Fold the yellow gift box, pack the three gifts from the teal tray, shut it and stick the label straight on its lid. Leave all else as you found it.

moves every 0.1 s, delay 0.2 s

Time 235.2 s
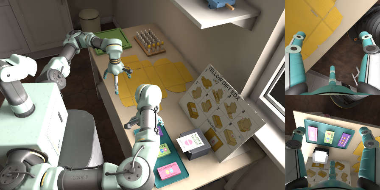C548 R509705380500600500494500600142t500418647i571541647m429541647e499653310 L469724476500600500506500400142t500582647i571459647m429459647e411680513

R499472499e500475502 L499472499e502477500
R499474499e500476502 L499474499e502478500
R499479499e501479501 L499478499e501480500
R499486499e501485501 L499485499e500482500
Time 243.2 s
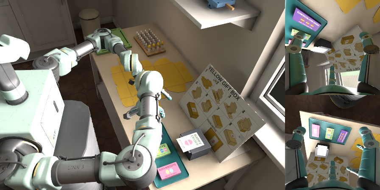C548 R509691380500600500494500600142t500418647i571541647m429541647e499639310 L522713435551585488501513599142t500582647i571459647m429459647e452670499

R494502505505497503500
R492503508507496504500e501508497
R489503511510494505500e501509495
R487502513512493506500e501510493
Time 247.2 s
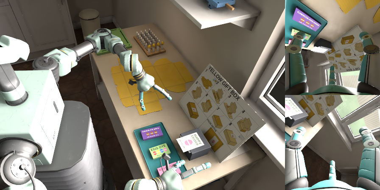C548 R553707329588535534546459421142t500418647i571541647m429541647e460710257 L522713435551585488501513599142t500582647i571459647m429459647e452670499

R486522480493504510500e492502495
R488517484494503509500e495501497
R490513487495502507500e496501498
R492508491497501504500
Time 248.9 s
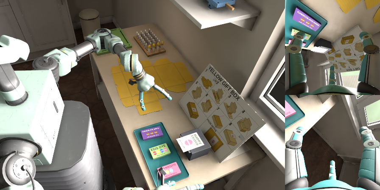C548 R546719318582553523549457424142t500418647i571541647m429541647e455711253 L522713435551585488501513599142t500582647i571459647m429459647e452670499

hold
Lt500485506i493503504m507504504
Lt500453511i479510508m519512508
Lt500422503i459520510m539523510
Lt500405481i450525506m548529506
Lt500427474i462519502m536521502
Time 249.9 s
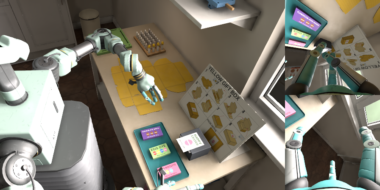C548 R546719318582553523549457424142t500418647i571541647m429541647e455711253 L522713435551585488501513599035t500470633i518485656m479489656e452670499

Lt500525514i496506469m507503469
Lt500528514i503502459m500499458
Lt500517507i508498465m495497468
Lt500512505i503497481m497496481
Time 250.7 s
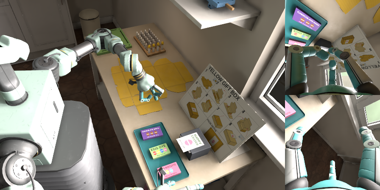C548 R546719318582553523549457424142t500418647i571541647m429541647e455711253 L522713435551585488501513599010t500497646i516491610m484491612e452670499

Rt500473482i479488506m521488506
Rt500477483i479488505m521488505
Ri479488503m521488503
Rt500495495i479488501m521488501
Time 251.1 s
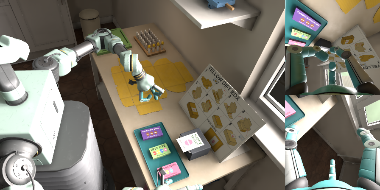C548 R546719318582553523549457424142t500397634i559534650m441534650e455711253 L522713435551585488501513599009t500500647i516491608m484491608e452670499

Ri479488499m521488499
Ri479488497m521488497
Ri480488496m520488496
Ri480489494m520489494
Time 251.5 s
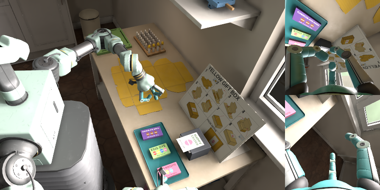C548 R546719318582553523549457424110t500389626i534520652m466520652e455711253 L522713435551585488501513599009t500500647i516491608m484491608e452670499

Ri483490494m517490494
Ri484491493m516491493
Ri486492494m514492494
hold
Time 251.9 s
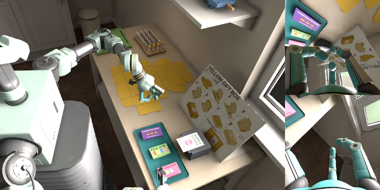C548 R546719318582553523549457424076t500389626i511507645m489507645e455711253 L522713435551585488501513599009t500500647i516491608m484491608e452670499

Ri493496497m507496497
B499505503
B497514509
L499499502500500500500 B494524516
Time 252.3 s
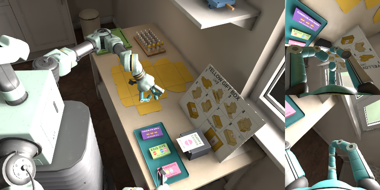C548 R546719318582553523549457424066t500389626i506501643m494501643e455711254 L522713435551585488501513599009t500500647i516491608m484491608e451670500

B491534522
B489543527
B487551532
B485557537
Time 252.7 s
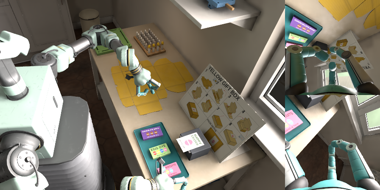C548 R544719337580553527553458426066t500389626i506501643m494501643e458711271 L515713452551585491496513599009t500500647i516491608m484491608e438670516

B484561540
B483564541
B483565542
B483564542
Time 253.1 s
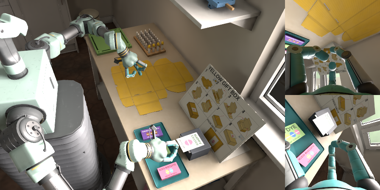C548 R538719378577553536561457433066t500389626i506500643m494501643e459711304 L496713490552585497485513598009t500500647i516491608m484491608e412670545

B484562540
B485558537
B487552534
B488544529
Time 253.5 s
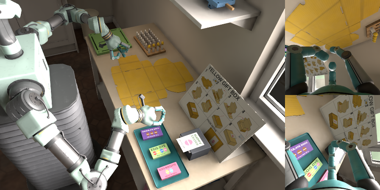C548 R526719422572553545568457441066t500389626i506500643m494501643e457711338 L470713528552585503473513595009t500500647i516491608m484491608e381670572

B491536523
B494526517
B496516511
hold
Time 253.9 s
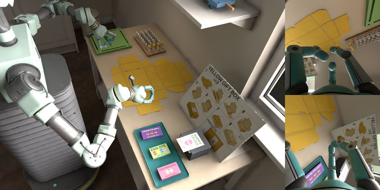C548 R515719451568553551573457446066t500388626i506500643m494500643e454711358 L451713551552585507466513593009t500500647i516491608m484491608e362670586

hold
R504500497 L505500498 B500500500
R523505496500503500500 L528511505500502500500
R544509497500505500500 L553524514500505500500
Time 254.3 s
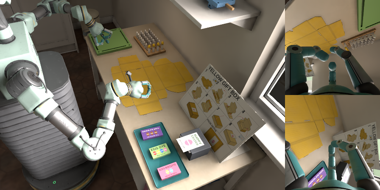C548 R514719454567553552574457447066t500388626i506500643m494500643e454710360 L449713554552585508464513593009t500500647i516491608m484491608e360670587

R558514495500506500500 L569532517500506500500
R560517492500506500500 L572534515500506500500
R553518492500506500500 L566532512501505499500
R546517493500505500500 L559531511501505499500
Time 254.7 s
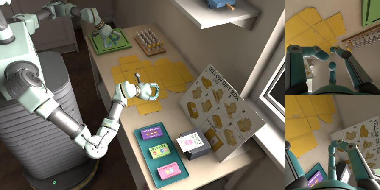C548 R530723453570553548571458443066t500388626i506500643m494500643e457711366 L467722559551586505469513594009t500500647i516491608m484491608e375678582

R538517496500504500500 L551530510501504499500
R533517499500503499500 L544531510500503499500
R526519501 L537530509
R521520504e507500518 L530530508501501499500
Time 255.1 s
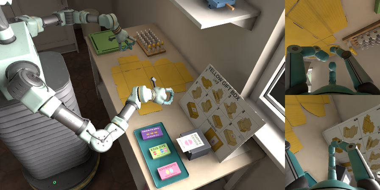C548 R548731452573553543567458439066t500388626i506500643m494500643e460711374 L489734564551586502475513596009t500500647i516491608m484491608e390685572

R516521503 L524529506
R513521504 L519529505
R510522503 L515527504
R506522502 L510525503
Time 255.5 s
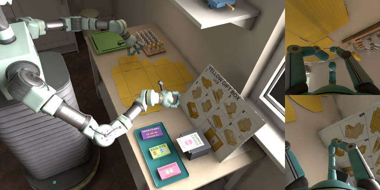C548 R556739453573553543566458438066t500388626i506500643m494500643e462711380 L500746567552586501477513596009t500500647i516491608m484491608e400689563

R502515501 L505516502
L501506500
hold
L498498499
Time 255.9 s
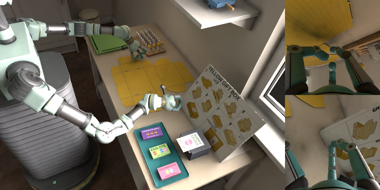C548 R559746454573553543566458439066t500388626i506500643m494500643e461713383 L505755569552585501477513596009t500500647i516491608m484491608e405692557

hold
L498499500
R499501500 L498500499
R499503500 L498502499
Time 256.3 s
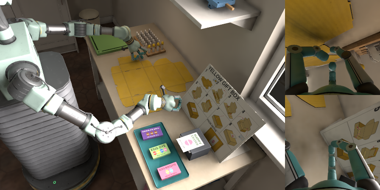C548 R558746454573553543566458438066t500388626i506500643m494500643e461713383 L505755569552585502477512596009t500500647i516491608m484491608e405692557

R499504500 L498504499
R499504500 L498505500
R499504499 L498505500
R499505500 L498504500
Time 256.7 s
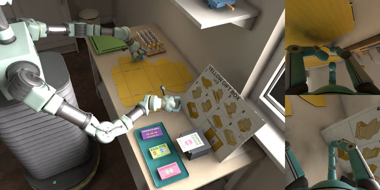C548 R559748454573553543566458438066t500388626i506500643m494500643e461713383 L505757569552585502477513596009t500500647i516491608m484490608e405693556

R499504500 L498504499
R499498500 L498498499
hold
hold
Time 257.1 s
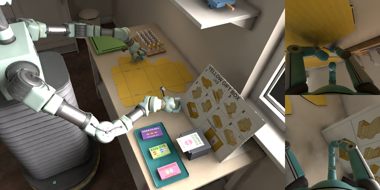C548 R559749454573553543567458438066t500389627i506500643m494500643e461714384 L505757569552585502477513596009t500499646i516491608m484491608e405693556

Rt500499500 Lt500501501
hold
R498498500 Lt500502501
Rt500501501
R496498501t500502501 L497499497
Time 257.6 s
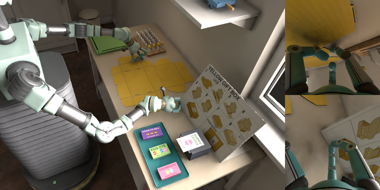C548 R559749454573553543566458438067t500388626i506500643m494500643e461714384 L505757569552585502477513596009t500500647i516491608m484491608e405693556

R493498501500501500500t500503501 L496500493
R490498501t500503501 L493501490
R488498500t500501500 L490501489
R486498498t500498499 L485501490499500500500
R485498496 L480501491
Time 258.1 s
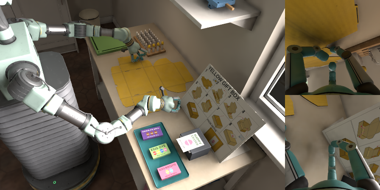C548 R556749454574553542566458438065t500391628i506500643m494500643e459715383 L504757567552585502476512596009t500500647i516491608m484491608e403694558

R482498496500499500500 L473501491
R479498496500498500500 L468501490500499500500
R477499495t500499499 L464501489
R476499494500498500500 L463501489500498500500
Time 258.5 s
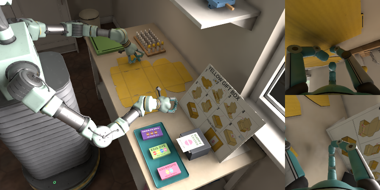C548 R551749453573553543566458438066t500389627i506500643m494500643e456718378 L497757563553585502476513596009t500500646i516491608m484491608e394696564

R475499494 L461501488
R474499493500498500500 L460501487499498501500
R473499493500498500500t500499499 L459501486
R472499493e488502481 L459501486
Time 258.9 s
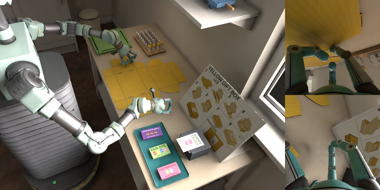C548 R542749450572553544568458440066t500389626i506500643m494500643e451720371 L484757559553585503474513596009t500500646i516491608m484491608e382698571

R472499493500498500500e488501482 L460501486500499500500
R473499493t500499499e488501484 L461501487500498500500t500502501
R476498494500498500500 L465500488
R480498495 L470501490
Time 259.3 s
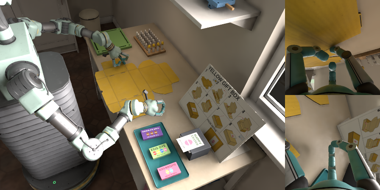C548 R532749447571553546569458441066t500389626i506500643m494500643e446721364 L470757554553585504472513595009t500500646i516491608m484491608e371699576

R483499496t500499500 L475501491
R485499496 L477501492500499501500t500502501
R487499497 L481501493
R489499497500499499500t500501501 L485501494
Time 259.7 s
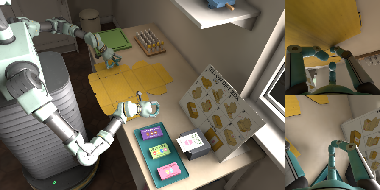C548 R525749445571553547570458442066t500389627i506500643m494500643e443721360 L459757550553585505471513595009t500500646i516491608m484491608e364699578

R492499498t500502501 L490501496
Rt500502500
Rt500501499 L498500500
R500499499499500500500t500502499 L500500501t500502502
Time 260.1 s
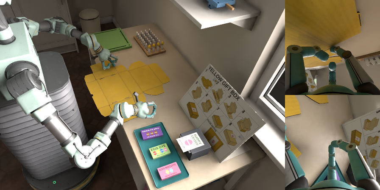C548 R522748444571552548570458442065t500390628i506500643m494500643e441722358 L455757548553585505470513595009t500500646i516491608m484491608e362699578

R503497499t500501500 L501497503
R507494498t500499500 L503492505
R507485499t500496499 L503481505
R504476499 L502469503t500500499
